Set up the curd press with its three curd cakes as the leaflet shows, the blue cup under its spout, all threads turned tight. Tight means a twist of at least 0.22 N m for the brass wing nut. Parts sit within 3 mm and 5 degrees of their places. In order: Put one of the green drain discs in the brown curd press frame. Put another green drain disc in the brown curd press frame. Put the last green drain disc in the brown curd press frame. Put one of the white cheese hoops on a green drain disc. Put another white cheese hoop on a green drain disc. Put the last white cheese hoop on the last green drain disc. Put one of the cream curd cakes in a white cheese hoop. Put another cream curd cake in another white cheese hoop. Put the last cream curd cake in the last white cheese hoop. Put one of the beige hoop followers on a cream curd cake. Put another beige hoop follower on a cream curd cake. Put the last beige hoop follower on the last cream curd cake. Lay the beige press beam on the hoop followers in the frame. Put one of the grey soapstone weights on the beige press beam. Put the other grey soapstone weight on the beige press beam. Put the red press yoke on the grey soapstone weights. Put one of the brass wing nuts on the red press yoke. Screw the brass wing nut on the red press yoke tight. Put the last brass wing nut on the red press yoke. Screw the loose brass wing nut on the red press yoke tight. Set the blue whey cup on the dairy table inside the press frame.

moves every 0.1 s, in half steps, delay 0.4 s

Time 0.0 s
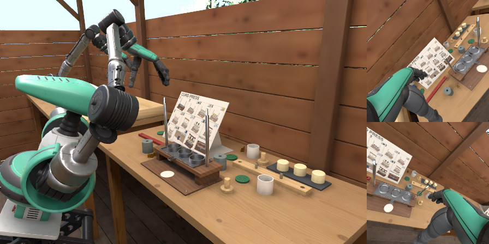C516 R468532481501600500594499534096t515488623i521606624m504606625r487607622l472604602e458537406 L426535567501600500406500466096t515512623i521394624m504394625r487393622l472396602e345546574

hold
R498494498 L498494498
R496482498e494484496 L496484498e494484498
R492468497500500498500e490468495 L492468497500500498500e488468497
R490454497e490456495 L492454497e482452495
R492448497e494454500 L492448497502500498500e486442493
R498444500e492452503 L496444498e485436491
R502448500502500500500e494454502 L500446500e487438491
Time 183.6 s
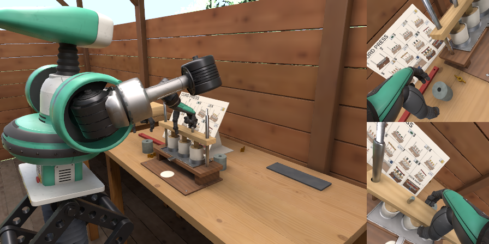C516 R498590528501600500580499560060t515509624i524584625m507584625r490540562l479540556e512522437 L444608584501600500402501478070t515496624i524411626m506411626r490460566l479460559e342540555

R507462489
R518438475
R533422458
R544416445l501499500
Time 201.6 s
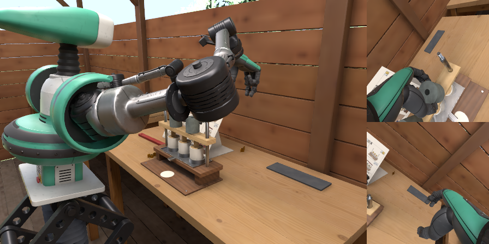C516 R546540467501600501580499559060t515509624i523584625m506584625r490540566l479539559e511521372 L508577516481598495404481479052t515486624i524420626m506420625r490457556l478459551e421545555

Lt500494500i500503500m500503500
Lt500501500i500499500m500499500
Lt500501500i500498500
Lt500501500i500498500m500498500
Lt500502500i500498500m500498500
Lt500505500i500495500m500494500r500501501l500501501
Lt500506500i500494500m500494500r500501502
Li499495500r500502506l501502505
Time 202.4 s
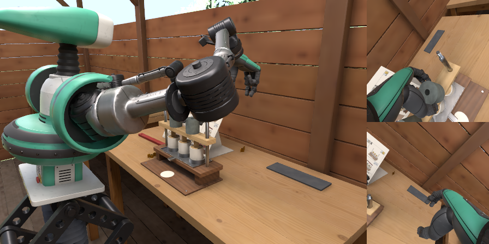C516 R546540467501600501580499559060t515509624i523584625m506584625r490540566l479539559e511521372 L508577516482598495404481479056t516489624i524418626m506418626r490457556l478459551e421545555

Lr500501504l501501504
hold
Lr500502503l500500502
L498498500r500502503
Lr500501503l500500502
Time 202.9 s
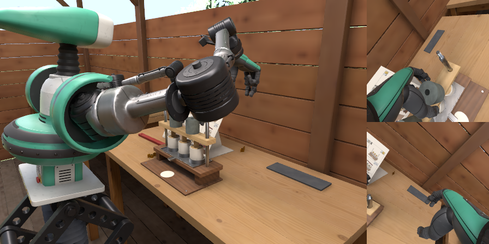C516 R546540467501600501580499559060t515509624i523584625m506584625r490540566l479539559e511521372 L508577516482598495404481479068t515495625i524412626m506412626r490459558l478460553e421545555

L500494500
L500474500r500499501l500500502
L498450506r500499501
L496436524r500499501
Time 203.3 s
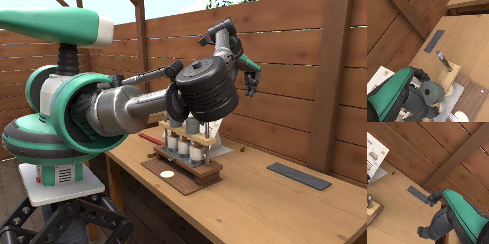C516 R546540467501600501580499559060t515509624i523584625m506584625r490540566l479539559e511521372 L508577516482598495404481479069t515495625i523411626m506411626r490461563l478461557e421545555

L493438551l501500501
L489456581r500500501
L487480605500498500500e459490523
L486504615502494498500e450500525
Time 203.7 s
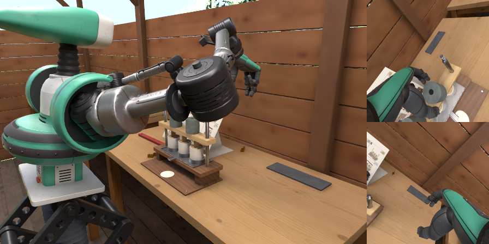C516 R546540467501600501580499559060t515509624i523584625m506584625r490540566l479539559e511521372 L507569518482598495404481479069t515495625i523411626m506411626r490460565l478461559e421542556

L482516617502492496500
L476526614502488494500
L467532610501486492500
L459538603503482492500
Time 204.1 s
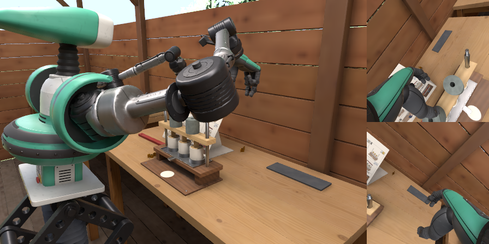C516 R546540467501600501580499559060t515509624i523584625m506584625r490540566l479539559e511521372 L506563534482598495404481478069t515495625i523411626m506411626r490460566l479461560e417540558

L448542598505480492500
L440546588505480492500e415518514
L431550583503480492500e408514510
L427554577503480492500e406514504
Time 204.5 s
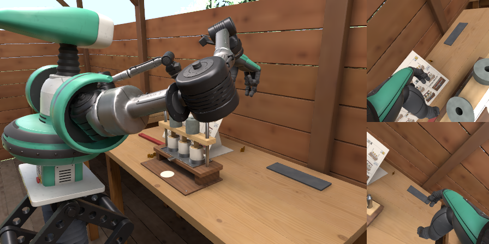C516 R546540467501600501580499559060t515509624i523584625m506584625r490540566l479539559e511521372 L500570559488599495406487468069t515495625i523411626m506411626r490460566l479461560e402544564

L425558573505482492500e408512500
L427558571505484490500
L427562571505484492500
L429562571505486492500
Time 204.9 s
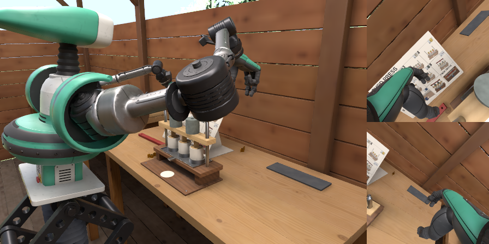C516 R546540467501600501580499559060t515509624i523584625m506584625r490540566l479539559e511521372 L487580577494600496411493454069t515495625i523411626m506411626r490460566l479461560e384548567

L429564571506488494500
L430566569506488494500
L432570567506488494500
L434572565506490494500
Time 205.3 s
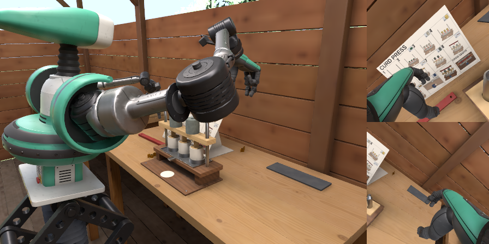C516 R546540467501600501580499559060t515509624i523584625m506584625r490540566l479539559e511521372 L473593592501600500417501445069t515495625i523411626m506411626r490460566l479461560e367549565

L440574560504490494500
L457570545504492496500
L474562526
L489536511
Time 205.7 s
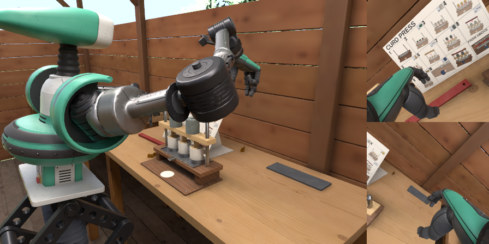C516 R546540467501600501580499559060t515509624i523584625m506584625r490540566l479539559e511521372 L459607606505600504421506439069t515495625i523411626m506411626r490460566l479461560e357549562

L496512504
hold
hold
L514520501t500498500i500501500m500503500
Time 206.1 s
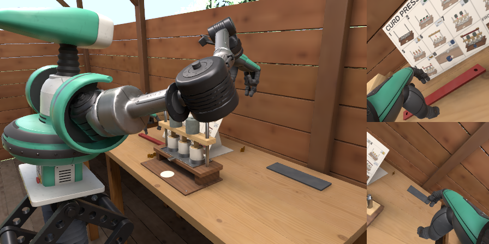C516 R546540467501600501580499559060t515509624i523584625m506584625r490540566l479539559e511521372 L453619613507600505424509436069t515495625i523411626m506411626r490460566l479461560e356551561

L528540502t500492500i500507500m500508500
L526558500t500488500i500510500m500512500
L514558501t499489500i500510500m500510500e526518504
L504552500t499497500i500504500
L502534500t500498500i500504500
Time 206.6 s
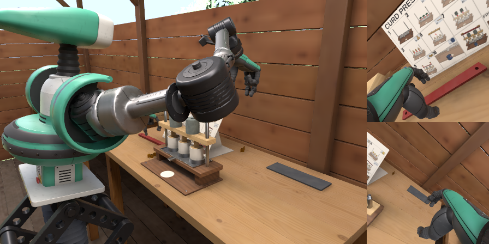C516 R546540467501600501580498559060t515509624i523584625m506584625r490540566l479539559e511521372 L455622613507600505424509436067t516494625i523412626m506413626r490460566l479461560e359553562

L498520498m500502500
Lt501491499i500506499m500505499r500500498l500500499
Lt500499500i500502500m500501500r499500500l500501500
Lt500499500m500499500
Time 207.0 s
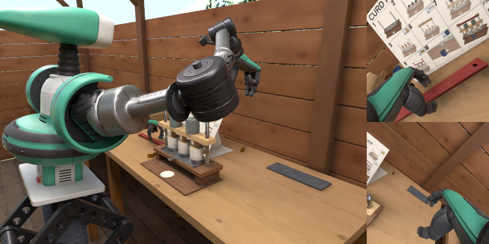C516 R546540467501600501580499559060t515509624i523584625m506584625r490540566l479539559e511521372 L458632613507600505424509436046t515484625i523422626m506424626r490460566l479461560e363557562

Li500498500m500497500r500500501l500500501
Lt500496500i500506500m500505500
L500502500i500506500m500505500
Lt500495500m500505500
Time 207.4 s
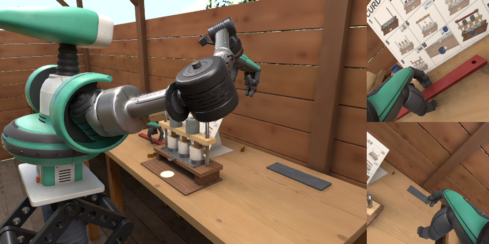C516 R546540467501600501580499559060t515509624i523584625m506584625r490540566l479539559e511521372 L457634613507600505424509436038t515480624i523427625m506428625r490460565l479461559e363557562

Lt500495500i500506500m500505500
Li500506500m500505500
Lt500495500i500506500m500505500
Lt500495500i500501500m500505500
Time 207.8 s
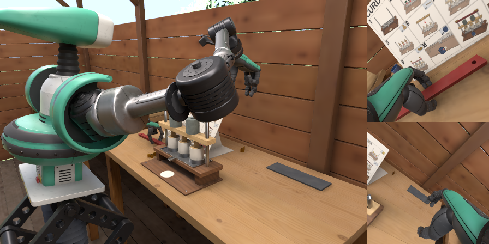C516 R546540467501600501580499559060t515509624i523584625m506584625r490540566l479539559e511521372 L457634613507600505424509436034t515479624i524430626m506430625r490460566l479461560e363557562

Lt500496499i500503499m500502499
Lt501488497i499507498m500504498r500500498l500500498
Lt501481495i499511497m500508497r500500497l501500497
L500490500t501479494i498511496m499509496r500500497
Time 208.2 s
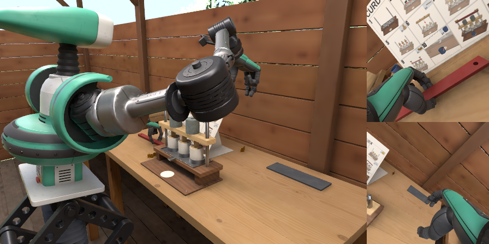C516 R546540467501600501580499559060t515509624i523584625m506584625r490540566l479539559e511521372 L457634613507600505424509436026t515476625i524435626m506436626r490460566l479461560e363557562

L502466496t502479494i498512496m499510496r500500497l501499497
L509434487t502479494r500500497
L516410471i499511497r500500497l500500498
L525398454t502478494r500500497l500500498
L528398444
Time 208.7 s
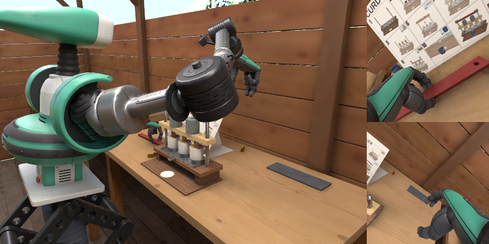C516 R546540467501600501580499559060t515509624i523584625m506584625r490540566l479539559e511521372 L457633613507600505424509436023t515475624i524437625m506436625r490460563l479461557e363557562

L534402440r500499497l500499498
L538406437
L544408435500502500500
L550410435r499499499l500499498
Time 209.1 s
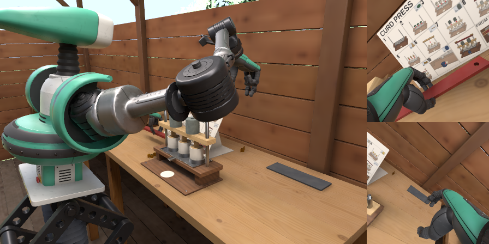C516 R546540467501600501580499559060t515509624i523584625m506584625r490540566l479539559e511521372 L461615606507600506424509436023t515475624i524437626m506437625r490460560l479460554e359552562

L556412436498504500500e543492513
L562416436e559492516
L566418439t503478494r500498499e571492515
L570424439500502502500
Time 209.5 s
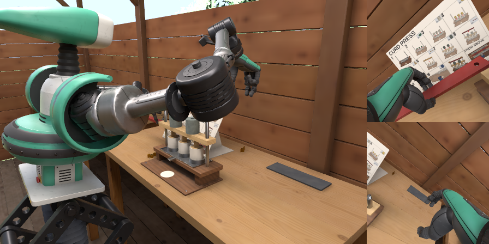C516 R546540467501600501580499559060t515509624i523584625m506584625r490540566l479539559e511521372 L470594592508600506423510436023t515475625i524437626m506437625r490459557l478459552e362549564

L570424439
L568428435500504500500
L561430426
L553434416
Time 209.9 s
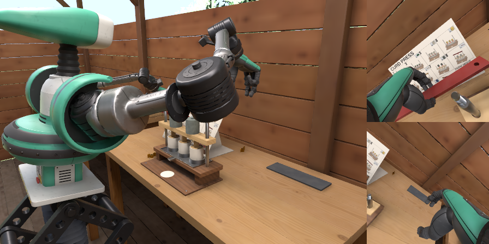C516 R546540467501600501580499559060t515509624i523584625m506584625r490540566l479539559e511521372 L483578579507600505422509438023t515475625i524437626m506437625r490457556l478458551e376548566

L542438407500502500500e572472491
L531444400e567470488
L521450392500502500500e561472486
L513458389500502500500e563478482
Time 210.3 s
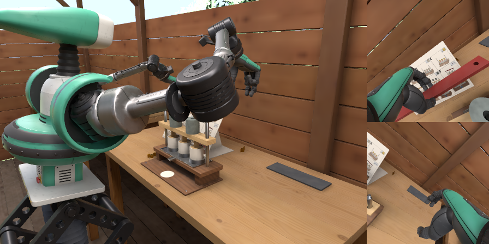C516 R546540467501600501580499559060t515509624i523584625m506584625r490540566l479539559e511521372 L495564564507600505421509439023t515475625i524437626m506437625r490457556l478458551e393545566

L507464391e559476480
L503472398
L503486418
L502504446
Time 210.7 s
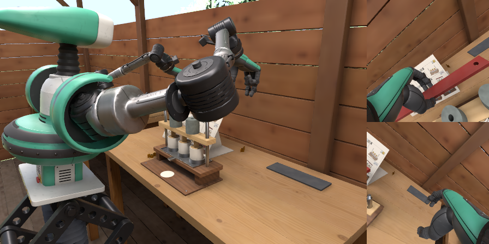C516 R546540467501600501580499559060t515509624i523584625m506584625r490540566l479539559e511521372 L500554543507600505421509440023t515475625i524437626m506437625r490457556l478458551e406540563

L500514472
L499510490
hold
hold
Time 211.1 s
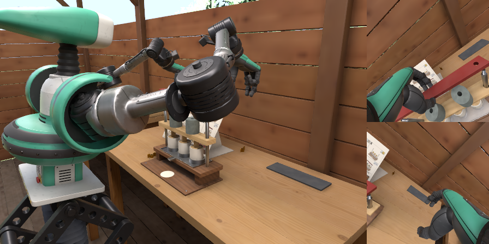C516 R546540467501600501580499559060t515509624i523584625m506584625r490540566l479539559e511521372 L500550527507600505420509440023t515475625i524437626m506437625r490457556l478458551e414537560

hold
L504512502498500504500
L506524504496498506500
R500500500 L506524504
L504512504
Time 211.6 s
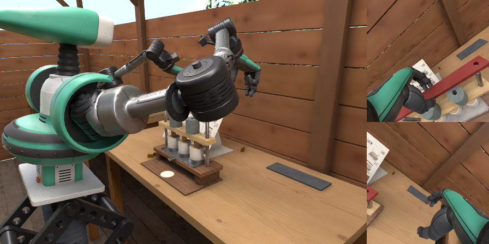C516 R546540467501600501580499559060t515509624i523584625m506584625r490540566l479539559e511521372 L500552525507600505420509440023t515475625i524437626m506437625r490457556l478458551e415538559

L498504500
L494502496m500508497
L496502496
L502504500
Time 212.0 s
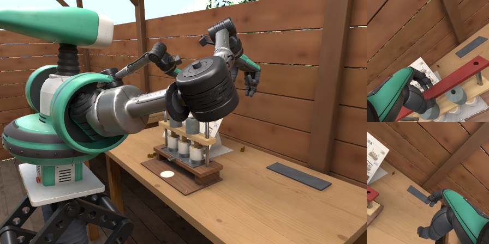C516 R546540467501600501580499559060t515509624i523584625m506584625r490540566l479539559e511521372 L501556525504600503421506439023t515475625i524437626m506437625r490457556l478458551e416539559

L502506500
hold
L498500500
hold
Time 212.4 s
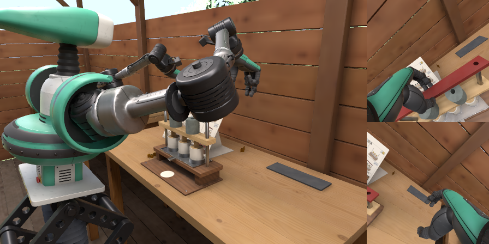C516 R546540467501600501580499559060t515509624i523584625m506584625r490540566l479539559e511521372 L501557525505600503421506439023t515474625i524437626m506436625r490457556l478458551e416540559

hold
hold
L500508500502500500500
L498516500
L498518500
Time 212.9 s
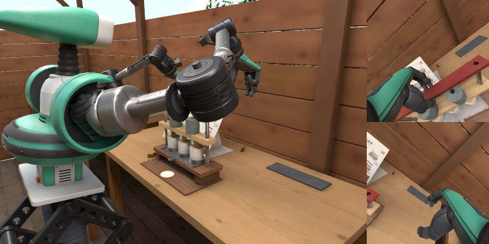C516 R546540467501600501580499559060t515509624i523584625m506584625r490540566l479539559e511521372 L501558525505600503421506439023t515474625i524437626m506436625r490457556l478458551e416540559

L498514500
L500512498
L500510498
L500506500
hold
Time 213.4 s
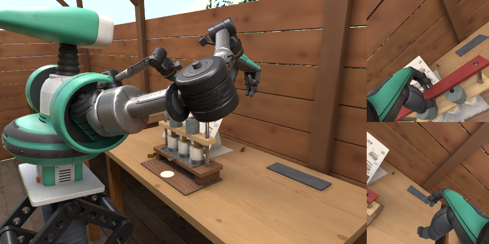C516 R546540467501600501580499559060t515509624i523584625m506584625r490540566l479539559e511521372 L501560525505600504421506439023t515474625i524437626m506436625r490457556l478458551e415542559

hold
hold
Lt501489497i499506498m500505498
Lt500499500i500501500m500501500
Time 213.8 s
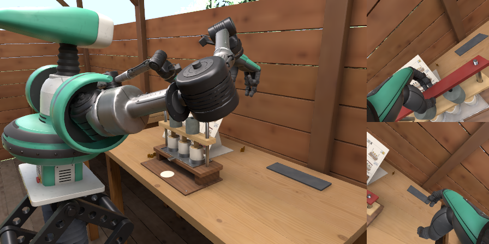C516 R546540467501600501580499559060t515509624i523584625m506584625r490540566l479539559e511521372 L501562525505600504421506439023t516474625i524437626m506436625r490457556l478458551e415542559

Lt500501500i500499500m500499500
Lt500501500i500498500m500498500
Lt500501500i500498500m500497500
Lt500502500i500497500m500497500
Lt500507500i500491500m500492500r500502503l500501503
Lt500505500r500503504
Lt500502500r500502506l501502506
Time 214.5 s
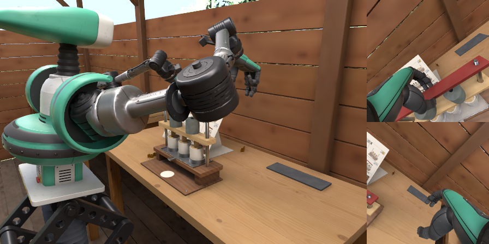C516 R546540467501600501580499559060t515509624i523584625m506584625r490540566l479539559e511521372 L501562525505600504421506439027t515477625i524435626m507435626r490457556l478458551e415542559

hold
Lt500498500l500500503
Lr500500502l500500502
Lr500500502l500500502
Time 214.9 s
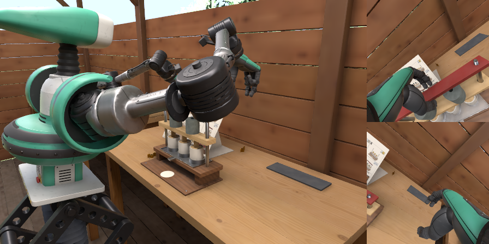C516 R546540467501600501580499559060t515509624i523584625m506584625r490540566l479539559e511521372 L501562525505600504421506439041t515482625i524427626m507427626r490459559l478460553e415542559

Lr500500502
Lr500500502
L500498500
L496486502
L488464507
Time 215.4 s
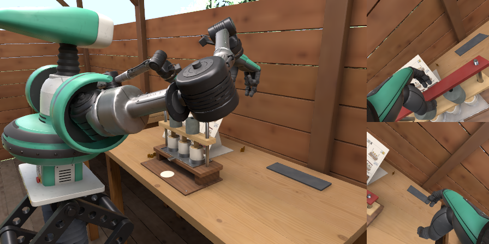C516 R546540467501600501580499559060t515509624i523584625m506584625r490540566l479539559e511521372 L501562525505600504421506439040t515480625i524426626m507426626r490460565l478461559e415542559

L469454522500496500500e479474509
L443458542502488500500
L422470557502480500500
L410480564502474498500e420494525
L406488564502468498500e409478522
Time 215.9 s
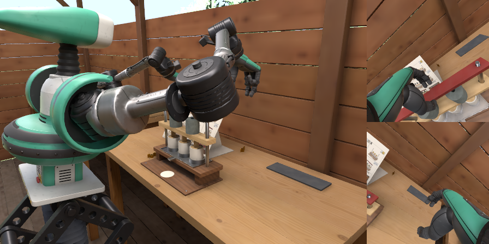C516 R546540467501600501580499559060t515509624i523584625m506584625r490540566l479539559e511521372 L499557527505600504421506439039t515480625i524426626m507426626r490460566l478461559e413540560

L408490560502464498500e407466516
L410494556502462500500e412470510
L411496552502460500500e420476503
L417506552502462500500e424484499
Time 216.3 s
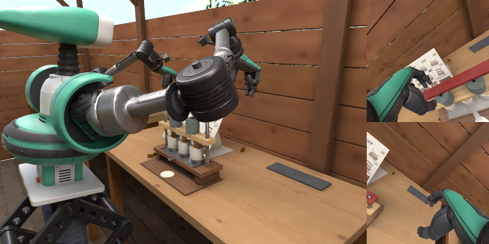C516 R546540467501600501580499559060t515509624i523584625m506584625r490540566l479539559e511521372 L482552540506600507433509426039t515480625i524426626m507426626r490460566l478461559e397537565

L425518551502464500500e432496497
L439544546502468500500
L456572535504470500500
L472594524504474500500
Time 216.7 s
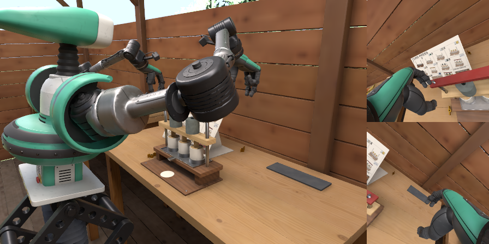C516 R546540467501600501580499559060t515509624i523584625m506584625r490540566l479539559e511521372 L464552551505599509455511411039t515480625i524426626m507426626r490460566l478461559e380532567

L485606513504478500500
L492612505504482500500
L496614500504486500500e512532499
L498614500504488500500e516532499
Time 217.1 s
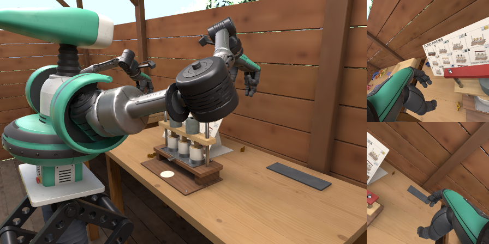C516 R546540467501600501580499559060t515509624i523584625m506584625r490540566l479539559e511521372 L455562558504599512473513405039t515480625i524426626m507426626r490460566l478461559e372535566

L500612500504488500500e520534501
L500612498502486500500e524540500
L502610498502486498500e528542498
L502598498502488498500e524536498
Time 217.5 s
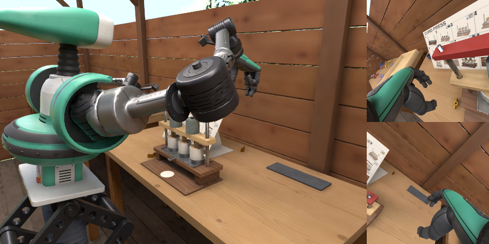C516 R546540467501600501580498559060t515509624i523584625m506584625r490540566l479539559e511521372 L454588560503599515485516402039t515480625i524426626m507426626r490460566l478461559e372543566

L500582498502492500500
L498552500502494500500
L498524500
L500506500
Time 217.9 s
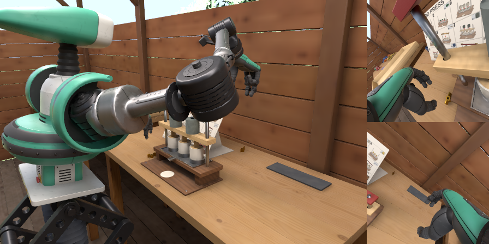C516 R546540467501600501580499559060t515509624i523584625m506584625r490540566l479539559e511521372 L454610560502599517495517402039t515480625i524426626m507426626r490460566l478461559e377552566

hold
hold
L509522511t500496500i499505500m500503500
L518546523t500495499i499504499m500502499
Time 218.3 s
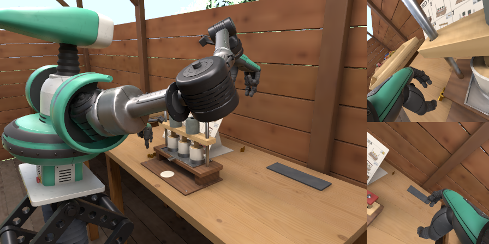C516 R546540467501600501580499559060t515509624i523584625m506584625r490540566l479539559e511521372 L454617560501598518497518402039t515480625i524426626m507426626r490460566l478461559e379554566

L515564521t500489498i499507499m500505499r500500498l501500499
L507564510t500498500i500502500m500501500r500500501l501500501
L502556502t500494499i500504500m500503500r500500499l500500499e514514497
L500542500t499504500i500499500m500501500r500500501l500500501e510510497
L500520500t500503500
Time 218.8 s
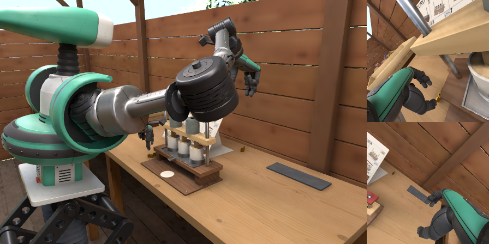C516 R546540467501600501580499559060t515509624i523584625m506584625r490540566l479539559e511521372 L456623563501598518497518402032t516476624i523430625m507428625r490460566l478461559e381557565

hold
Lt500504501
hold
Lt500505501
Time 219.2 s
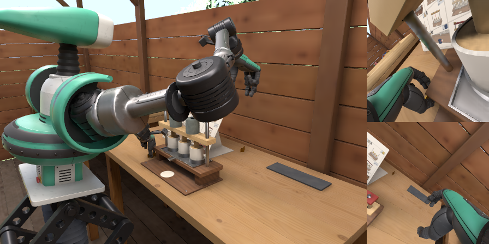C516 R546540467501600501580499559060t515509624i523584625m506584625r490540566l479539559e511521372 L457634563501598518497518402026t515472623i523432625m507431625r490460565l479461559e383560564

Lt500499501i500504500m500504500
hold
Lt500498501i500505500m500504500
Lt500497500i500505500m500504500
Lt500496500i500505500m500504500
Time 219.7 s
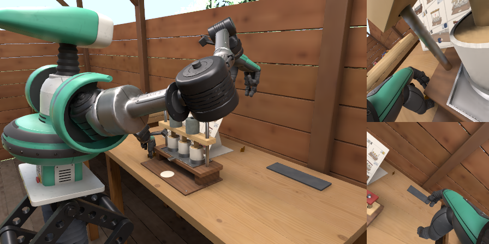C516 R546540467501600501580499559060t515509624i523584625m506584625r490540566l479539559e511521372 L457634563501598518497518402026t515472624i523432625m507432625r490460566l479461560e383560564

L498504502t500496500i500505500m500504500
Lt500496500i500505500m500504500
Lt500498500i500503500m500504500
Lt500501500i500500499m500504501
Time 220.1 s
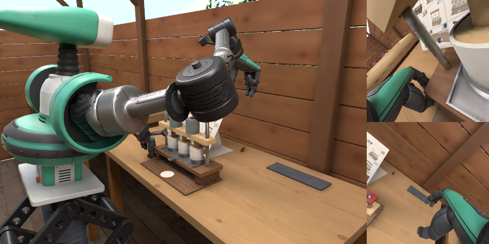C516 R546540467501600501580499559060t515509624i523584625m506584625r490540566l479539559e511521372 L457634563501598518497518402017t515469624i523438625m507437625r490460566l479461560e383560564

Lt500498499i500503499m499500500
Lt501491497i499506498m499503498r500500499l500500499
Lt501483495i498509497m499506496r500500497l500500497
Lt502479493i498511496m500508496l501500497
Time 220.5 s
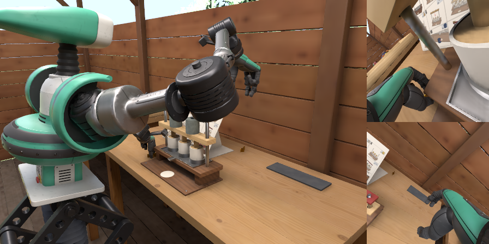C516 R546540467501600501580499559060t515509624i523584625m506584625r490540566l479539559e511521372 L457634563502598518497518402013t515468624i524440625m507442626r490460566l479461560e383560564

Lt502481494r500500497
L498490502r500500497l501499498
L498472502l500500498
L498452502r500500497l500500498
L498444502r500500497l500500498
